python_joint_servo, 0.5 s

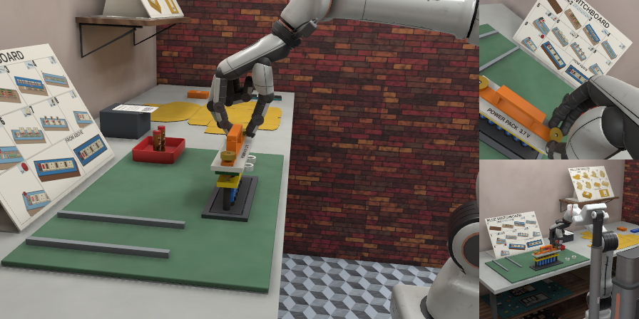R joints 15 -13 99 -7 70 -38, 542 -64 130, 0 1 -100, 100 3 0, 18, tips 21 47 176, 34 86 178, 9 85 176, -14 57 86, -30 57 78. Torso joints 196. Base. Camera 439 895 368, 10 -95 -30, -99 -12 4
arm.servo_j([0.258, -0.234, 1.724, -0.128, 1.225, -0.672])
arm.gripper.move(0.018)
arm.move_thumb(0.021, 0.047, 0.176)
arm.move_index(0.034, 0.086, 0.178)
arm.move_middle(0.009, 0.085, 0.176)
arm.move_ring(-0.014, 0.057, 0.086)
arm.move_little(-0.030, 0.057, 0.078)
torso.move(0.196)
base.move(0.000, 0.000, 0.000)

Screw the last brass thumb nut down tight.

arm.servo_j([0.019, -0.238, 1.726, -0.741, 1.326, 0.287])
arm.gripper.move(0.003)
arm.move_thumb(0.023, 0.060, 0.173)
arm.move_index(0.032, 0.078, 0.176)
arm.move_middle(0.009, 0.081, 0.175)
arm.move_ring(-0.015, 0.059, 0.080)
arm.move_little(-0.030, 0.059, 0.072)
